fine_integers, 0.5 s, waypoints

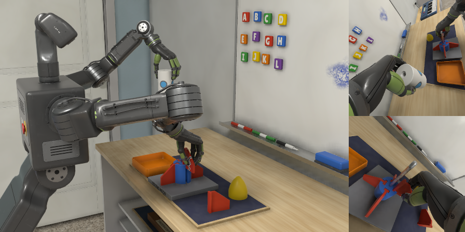R 459 -118 123, 7 1 -100, 99 11 7, 3, tips 16 37 124, 21 55 125, 4 54 125, -13 52 122, -28 51 109. L 538 245 370, 0 0 -100, -58 82 0, 59, tips 15 -11 125, 21 -85 126, 4 -83 125, -13 -79 121, -28 -81 109. Base. Camera -184 -1321 643, 42 87 -25, 90 -44 -1
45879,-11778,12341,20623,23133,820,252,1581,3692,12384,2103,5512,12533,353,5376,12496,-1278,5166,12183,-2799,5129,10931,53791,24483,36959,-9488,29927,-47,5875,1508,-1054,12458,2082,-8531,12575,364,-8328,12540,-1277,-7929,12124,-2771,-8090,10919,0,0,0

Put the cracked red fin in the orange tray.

45879,-11825,12975,20645,23128,799,41,1663,4981,11912,2012,4755,12231,426,5108,12359,-1190,4926,12097,-2787,5169,10932,53791,24472,36984,-9488,29927,-44,4379,1539,-2416,12342,2035,-7700,12560,397,-7735,12450,-1280,-7911,12122,-2764,-8075,10921,-1,-6,2
